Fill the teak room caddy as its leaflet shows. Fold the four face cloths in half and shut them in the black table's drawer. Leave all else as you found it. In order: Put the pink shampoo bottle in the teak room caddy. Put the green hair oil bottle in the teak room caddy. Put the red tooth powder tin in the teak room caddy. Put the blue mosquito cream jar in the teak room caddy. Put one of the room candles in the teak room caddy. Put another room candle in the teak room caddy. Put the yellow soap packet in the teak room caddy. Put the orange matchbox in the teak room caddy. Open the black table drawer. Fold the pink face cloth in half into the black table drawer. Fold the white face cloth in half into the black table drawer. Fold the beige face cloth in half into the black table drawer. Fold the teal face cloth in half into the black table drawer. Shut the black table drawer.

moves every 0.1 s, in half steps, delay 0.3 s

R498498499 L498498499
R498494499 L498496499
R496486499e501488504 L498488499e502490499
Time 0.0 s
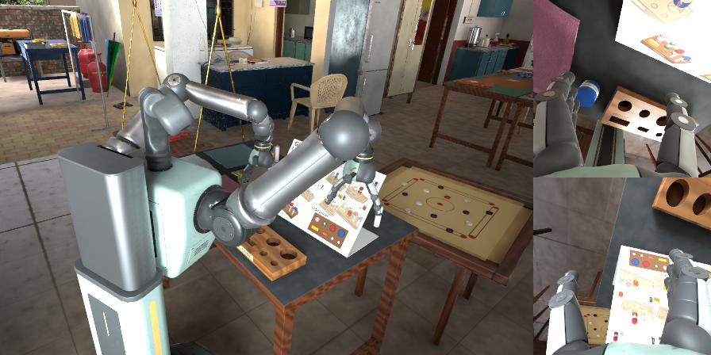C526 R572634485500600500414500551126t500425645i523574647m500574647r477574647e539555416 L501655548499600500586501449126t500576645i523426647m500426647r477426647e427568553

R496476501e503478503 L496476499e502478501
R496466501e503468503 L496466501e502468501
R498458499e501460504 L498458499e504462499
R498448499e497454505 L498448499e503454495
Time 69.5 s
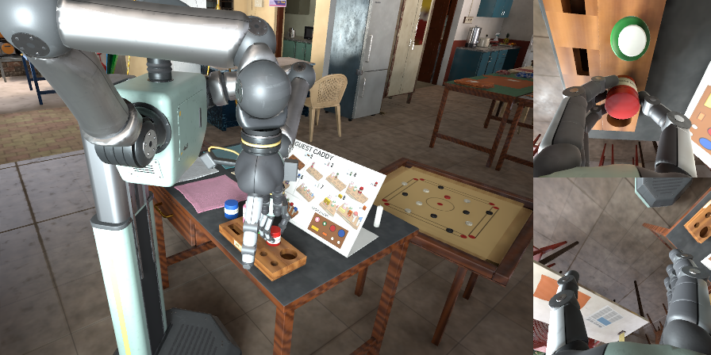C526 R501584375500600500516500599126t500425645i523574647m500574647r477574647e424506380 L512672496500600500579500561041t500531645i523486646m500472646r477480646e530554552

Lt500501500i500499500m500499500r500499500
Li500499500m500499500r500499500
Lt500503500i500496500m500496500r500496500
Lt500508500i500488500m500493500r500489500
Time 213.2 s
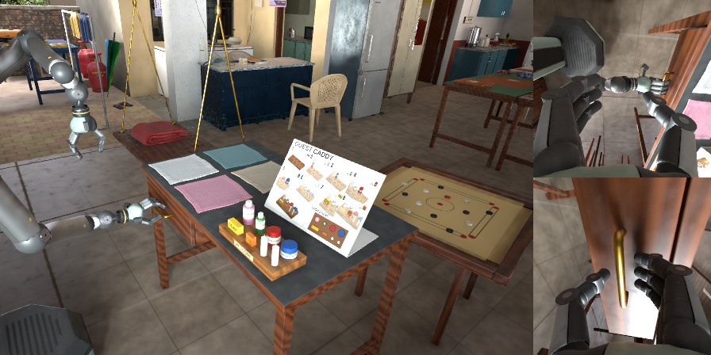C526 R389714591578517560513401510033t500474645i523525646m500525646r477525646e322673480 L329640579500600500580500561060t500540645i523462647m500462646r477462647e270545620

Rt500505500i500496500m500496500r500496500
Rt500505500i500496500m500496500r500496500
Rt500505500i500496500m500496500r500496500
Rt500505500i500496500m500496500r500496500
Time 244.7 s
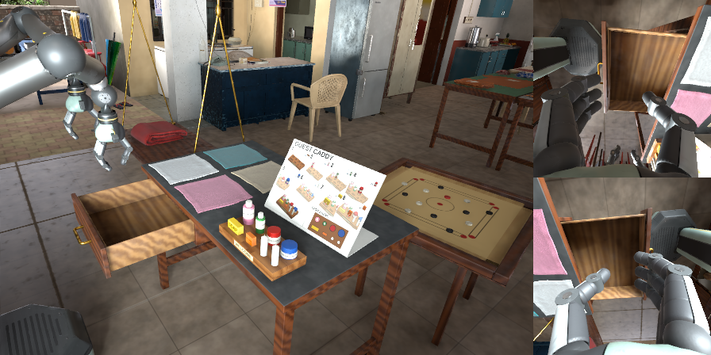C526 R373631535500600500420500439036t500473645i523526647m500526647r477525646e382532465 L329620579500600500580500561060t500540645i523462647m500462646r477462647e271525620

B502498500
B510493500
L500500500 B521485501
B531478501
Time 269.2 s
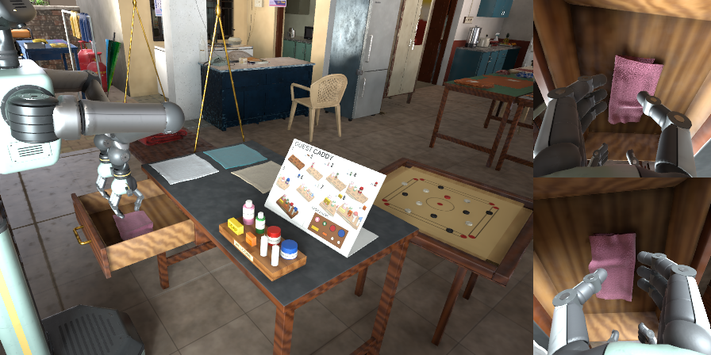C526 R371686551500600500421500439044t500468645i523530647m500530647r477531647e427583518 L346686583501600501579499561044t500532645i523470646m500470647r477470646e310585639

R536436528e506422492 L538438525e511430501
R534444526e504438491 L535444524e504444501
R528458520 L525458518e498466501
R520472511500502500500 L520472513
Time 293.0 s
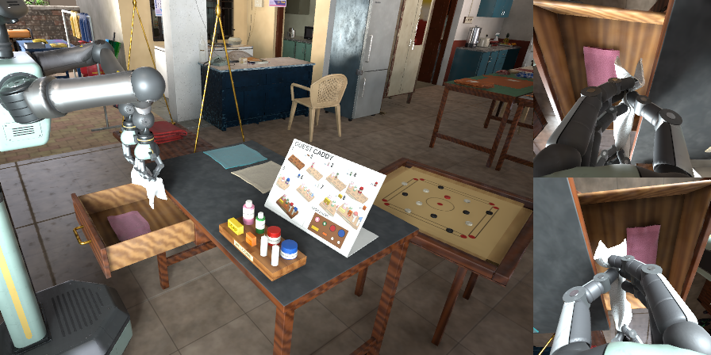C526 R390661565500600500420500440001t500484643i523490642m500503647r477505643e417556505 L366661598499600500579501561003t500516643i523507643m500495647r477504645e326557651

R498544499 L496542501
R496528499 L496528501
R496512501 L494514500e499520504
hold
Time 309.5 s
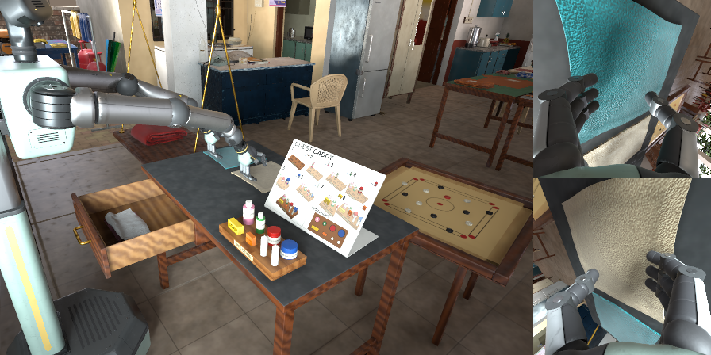C526 R496676626545582535435557450069t500456645i523543647m500543646r477543646e425586542 L451676684545582535565443550069t500544645i523457647m500457647r477457647e352585636

hold
hold
R497498497 L495498497
R497500497 L495500497
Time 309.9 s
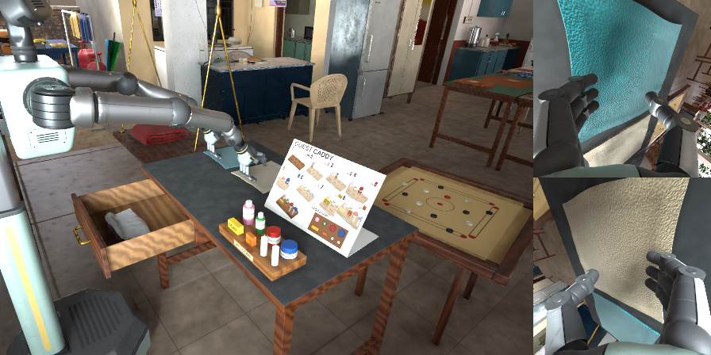C526 R496676625545582535435557450069t500456645i523543647m500543646r477543646e426585541 L451676683545582535565443550069t500544645i523457647m500457647r477457647e352584637

R495502495 L495502497
R495504495 L495502497
R497504497 L495502497
R497502497 L496502499
R495502497 L496502499
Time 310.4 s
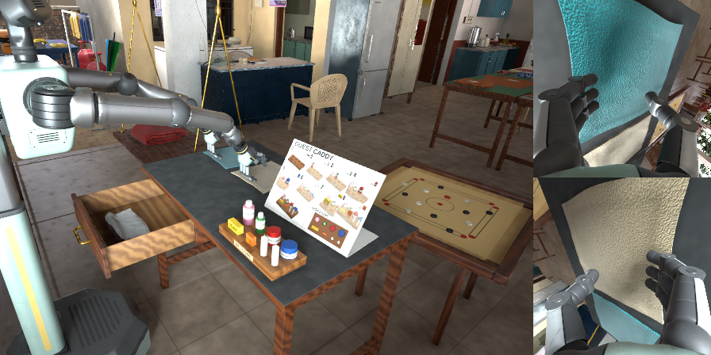C526 R496677625545582535435557450069t500456645i523543647m500543646r477543646e426585541 L451677683545582535565443550069t500544645i523457647m500457647r477457647e352585637

R495502495 L495502497
R495502495 L495502497
R497502495 L493502498
R497502497 L493502498
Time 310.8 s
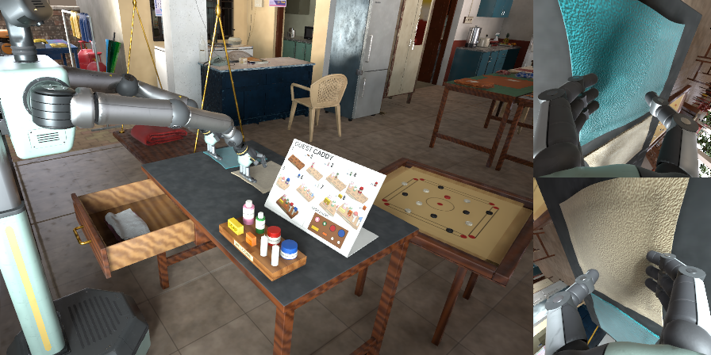C526 R496678625545582535435557450069t500456645i523543647m500543646r477543646e425587542 L451678684546582535565443550069t500544645i523457647m500457647r477457647e353586636

hold
R497500495 L495500497
hold
Lm500499500
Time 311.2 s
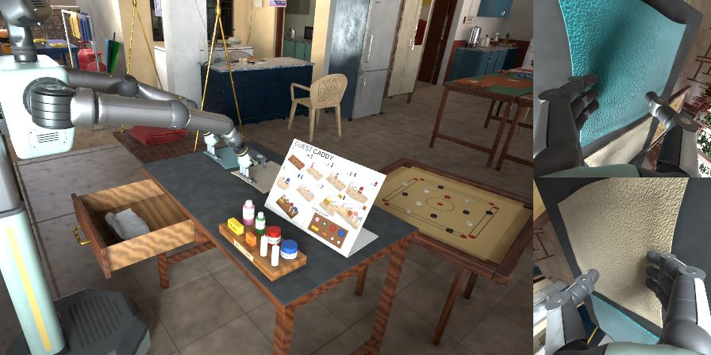C526 R496679625545582535435557450069t500456645i523543647m500543646r477543646e424587542 L451678684546582535565443550069t500544645i523457647m500457647r477457647e353587635

hold
R497500497 L495500497i500499500
R495502495i500502499r500502500 L493502496
R489502490m500501501 L488502493m500498500
R484502486m500502501 L482500488i500498500r500498500
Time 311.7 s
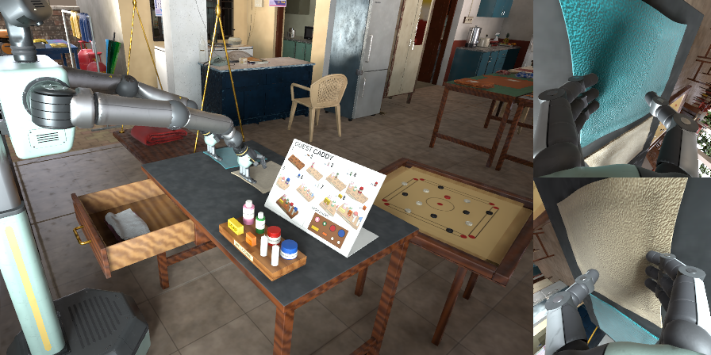C526 R496679625545582535435557450069t500456645i523542647m500542646r477542646e424587542 L451679684545582535565443550068t500544645i523458647m500458647r477458647e353587635

R477502481i500503500r500503501 L477500481i500497500r500497500
R469502477m500504500r500504501 L471500477i500496500m500496500r500496500
R464502474i500504501m500506500r500505501 L466502474
R462504473498500501500r500506500 L463502470i500495501m500495500r500495500
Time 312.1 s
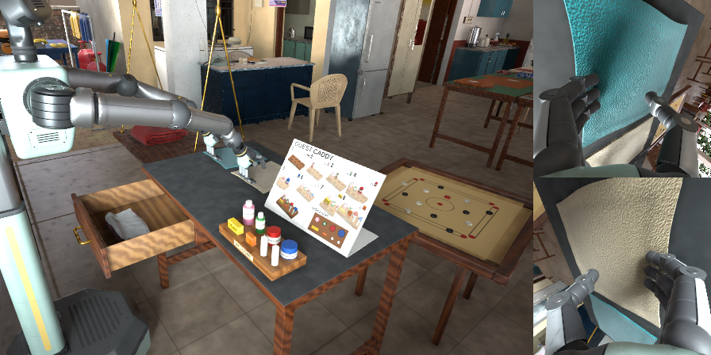C526 R495679624546582535435558450067t500456645i523541646m500540647r477541646e427586540 L450679683546582535565442550067t500544645i523459646m500459646r477459647e351585638

R462504473i500505501m500506500r500507500 L463502470
R461504471m500507500 L465502470m500494500r500494500
R461506471r500508500 L465504470i500495500
R461506471i500506500m500507500r500508500 L465504470i500494500m500494500r500494500
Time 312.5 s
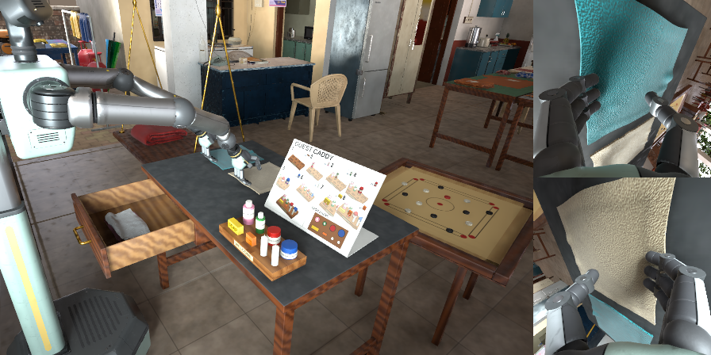C526 R489679620546582535435558451067t500456645i523541646m500540647r477540647e432582532 L444679678546582535565442550067t500544645i523459646m500459646r477459647e345581645

R459506471m500508500r500509500 L463504470i500493500m500493500r500493500
R459506471i500507500 L463504470
R459506471r500510500 L463504470r500493500
R460506473i500507500m500509500 L463504470i500493499m500493500r500493500
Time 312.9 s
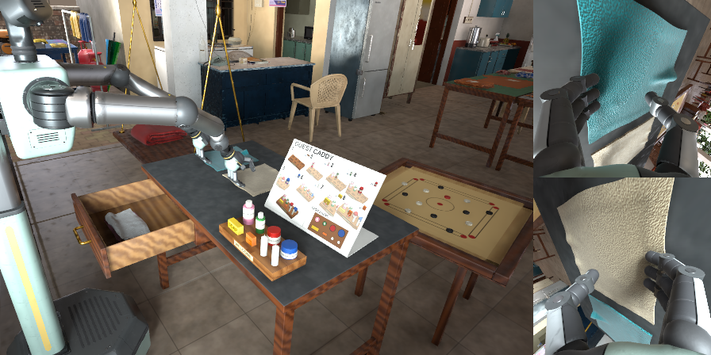C526 R481678614546581535435558451067t500456645i523541647m500541647r477540647e437579524 L437679672546581535565442550067t500544645i523459647m500459646r477459646e339578651

R459506471i500508500r500510499 L463504468i500492499
R459506471r500510499 L463504470m500492500r500492500
R459506471m500509499r500510499 L463504470
R459506471 L461504471i500493500
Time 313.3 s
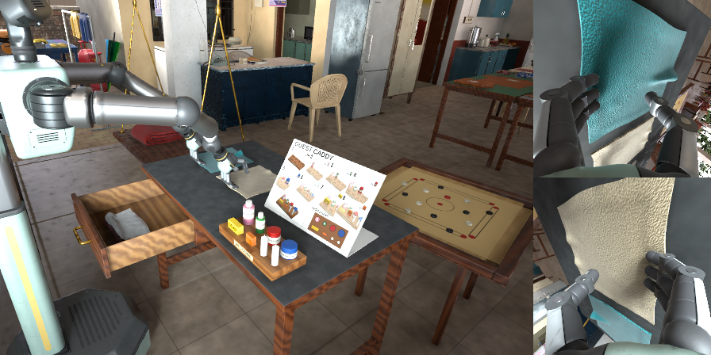C526 R474678609546581535435558451068t500456645i523542647m500542647r477541647e439578518 L430679667546582535565442550068t500544645i523458647m500458646r477458646e334576655

R461506471 L463504470
R461506471i500507500r500509500 L463504470
R459506471498498501500 L463506468
R459506471 L463506468
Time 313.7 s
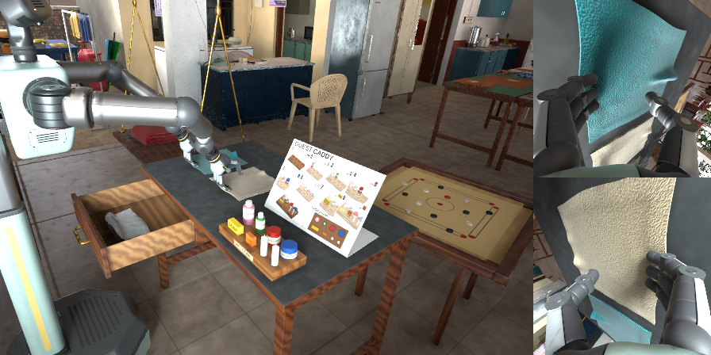C526 R467678604546582535435558451070t500456645i523543647m500543646r477543646e440577514 L423679661546582535565442550069t500544645i523457646m500457646r477457646e330575657

R459506471m500507500 L461504469m500493501
R459506469 L461504469
R459504471 L463506470i500494501
R459506471r500508501 L463506470i500495501
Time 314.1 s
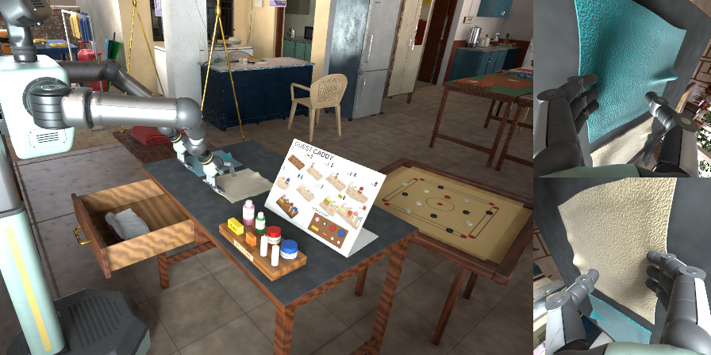C526 R461678600546581535435558450070t500456645i523543647m500544646r477543646e441577511 L418679656546581535564442550069t500544645i523457646m500457646r477457646e328575659

R461506471m500506501 L461504469m500493500
R459506469 L461506469
R459506469 L461506469
R459506471i500506499 L461504469
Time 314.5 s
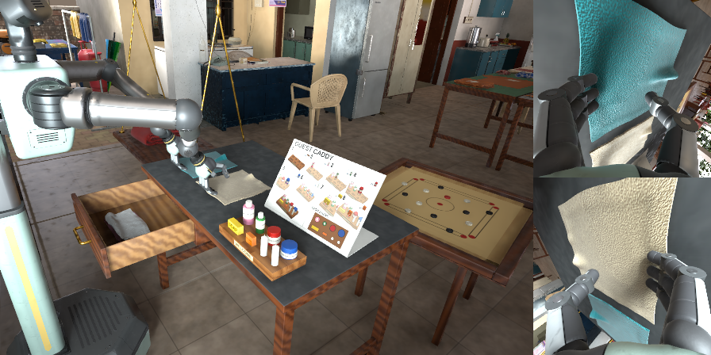C526 R453678594546581535435558451070t500456645i523544647m500544646r477543647e442577507 L410678650546582535565442550069t500544645i523457647m500457647r477456646e324575661

R461506471m500506500 L463504468m500493499
R459506471 L463506470i500494499
R459504471i500505500 L463504470r500495500
R459504471i500504500r500509499 L461504469
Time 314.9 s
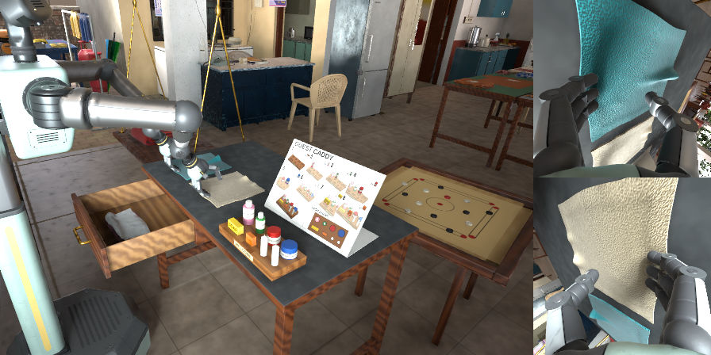C526 R447678590546581535435558451070t500456645i523544647m500543647r477543647e442577505 L404678645546582535565442550069t500544645i523457647m500457647r477456646e322576662

R461506471 L461504469
R461504471 L463504470
R464504474i500503500m500506499 L468504473m500493500r500495501
R470504479i500503501 L473504476
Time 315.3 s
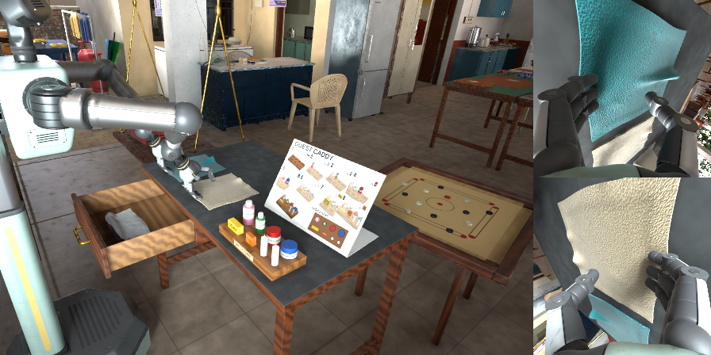C526 R440678585546582535435558451070t500456645i523545646m500543647r477543647e442578503 L397678640546582535565442550069t500544645i523457646m500457647r477457646e321577662

R477504481r500508500 L477502481
R482504486m500505500 L481504484r500494500
R487504489i500503500r500507500 Li500495500
hold
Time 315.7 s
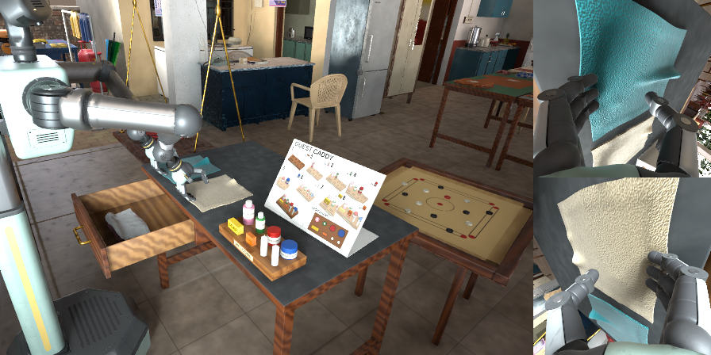C526 R434678580546582535435558450070t500456645i523544646m500544646r477544647e442580503 L392678635546582535565442550069t500544645i523457646m500457647r477458647e320578663

Rm500504500
hold
R493504496 L492502492r500493500
R488504495 L489502488r500493499
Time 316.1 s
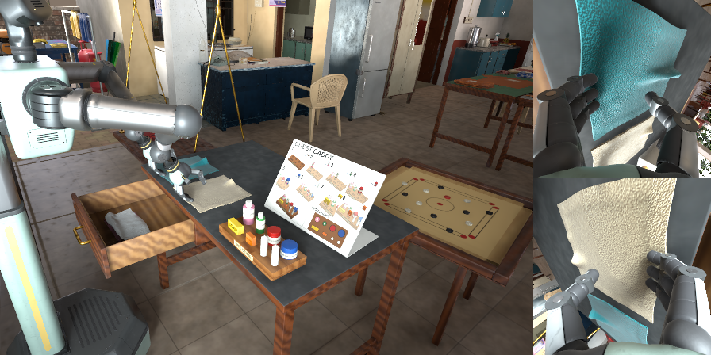C526 R432678579546582535435558451070t500456645i523543647m500544646r477543647e442580503 L390678634546582535565442550069t500544645i523457646m500457647r477458647e320578663

R485504491m500504500r500507500 L486502487i500496501
R483502492 L486502485r500493499
R483502492 L483502484
R483504492 L485504483
R486504493i500503500 L488502487
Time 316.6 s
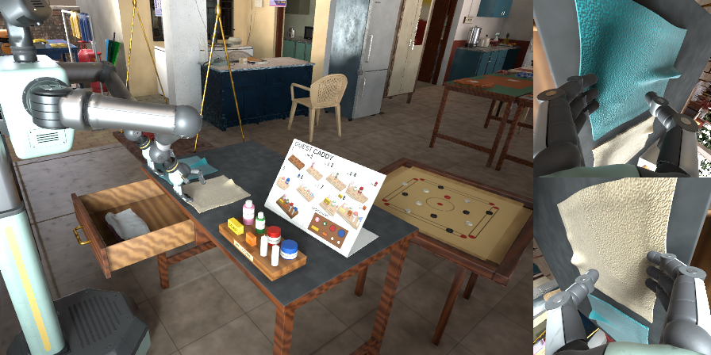C526 R431678578546582535435558450070t500456645i523543647m500543646r477543647e442580503 L389678633546582535565442550069t500544645i523457647m500457647r477457647e320579663

Rm500504501 L491502490i500495500
Lr500495500
L494502493
R493502496m500504500
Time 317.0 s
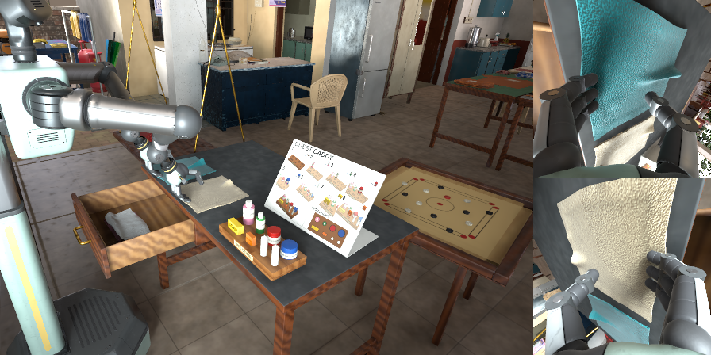C526 R429678578546582535435558450070t500456645i523543647m500543646r477543647e442581503 L387678631546582535565442550069t500544645i523457647m500457647r477456646e320579662

R493496496t500503500i500498500m500499500r500499500 L496496493t500498500i500501500m500501500r500501501
R497480495t500506500i500494500m500495500r500494500 L498480492t500494500i500505500m500506500r500506501
R503468497499500502500t500510500i500491500m500491500r500490500 L506466492498502501500t500491500i500509499m500510500r500510500
R512468497494500508500t500506500i500494500m500494500r500494500 L522466490494500508500t500490500i500511500m500511500r500512500
R521478494489500513500t500506500 L537478484488500516500t500495499i500502499m500502499r500502499
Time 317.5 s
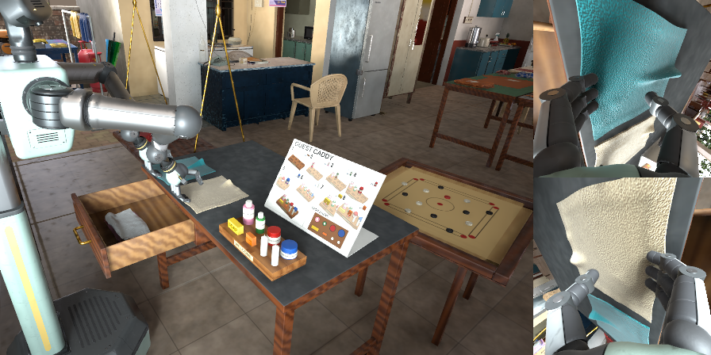C526 R429677577545582535435557450067t500457645i523542647m500542647r477542647e442580503 L386678630545582535565443550068t500543645i523458647m500457647r477457647e321578662

R534486495486502518500t500501500r500499500 L552484476486500518500t500499500i500501500m500501500r500501500
R541490491485502521500t500503500i500496500m500496500r500496500 L562488469486500518500t500498500i500503500m500503500r500503500
R543490491487500520500t500505499i500497499m500497499r500497499 L569490463486500518500t500494499m500503500r500503500
R545492490486500518500t500514497i500493499m500493499r500493499 L571490463484500519500t500499500i500501500m500501500r500501500e565488456
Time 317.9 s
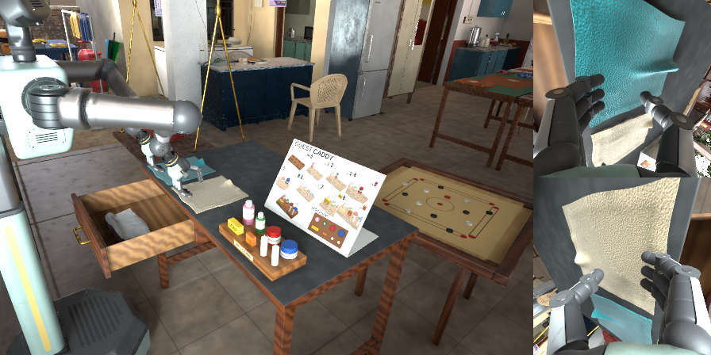C526 R431672577541586531432551447054t500464645i523535647m500536647r477535647e443576501 L391672628541586531568449552051t500535645i523467647m500466646r477466647e324575661

R543494491486500518500t500501500i500498500m500498500r500498500 L567494464484500519500t500499500i500501500r500501500
R539496492487500520500t500498501 L567496464486500518500m500501500
R540500494486502518500m500500501 L567502462486500518500i500501500m500502500r500502500
R540504494486502518500 L567506462486500518500
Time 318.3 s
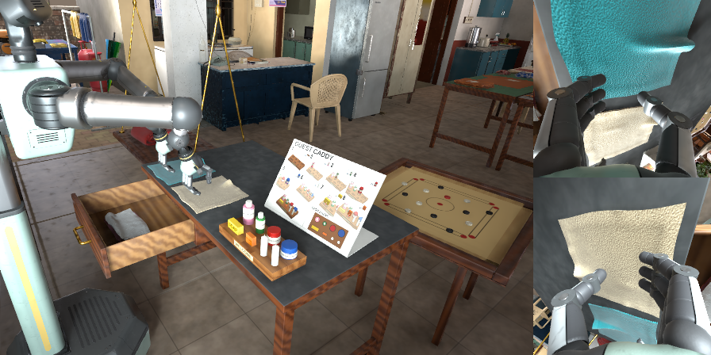C526 R442671575526594520425533442041t500472644i523531646m500531646r477530646e444571496 L407670620526595519575468557046t500532645i523468647m500468646r477468647e341572650

R539508492486500518500m500499500 L567510462488502516500r500501500
R538512494486500518500 L565514462488502516500
R532518496486502518500 L554518469486500518500
R523522500488502516500 L540522479488498516500
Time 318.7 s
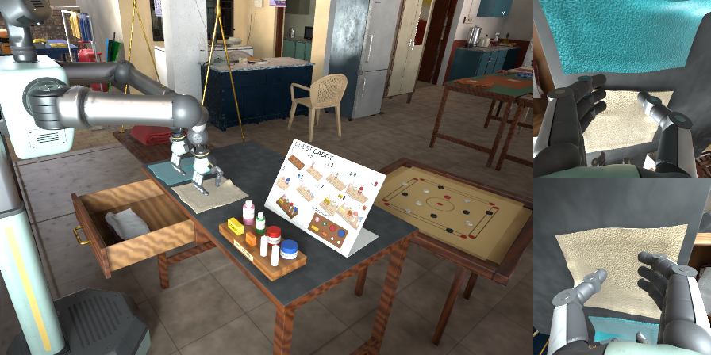C526 R450671573514598511422518440045t500468645i523531646m500531647r477531646e444571498 L420671613514599510578483560045t500532645i523469647m500469646r477469647e351574640

R513528503492500510500 L523528492492500508500
R505530505495500505500 L508530500495500503500
R502528506 L501530504
R499522502 L497524505
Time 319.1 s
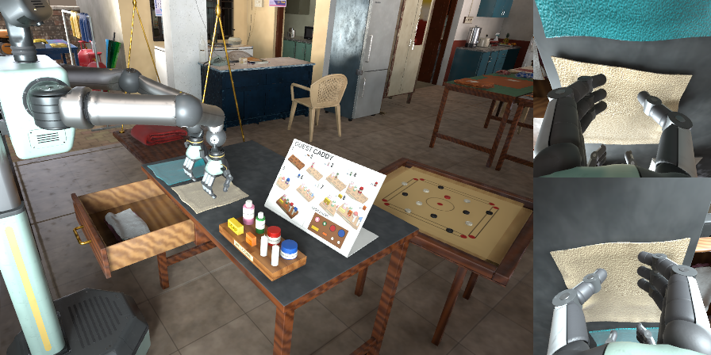C526 R458676572500600501420501440044t500468645i523531646m500530647r477531646e442573506 L433676605500600500580500560045t500532645i523469647m500469646r477469647e364578619

R498510501 L497512503502500499500
R498502501
hold
hold
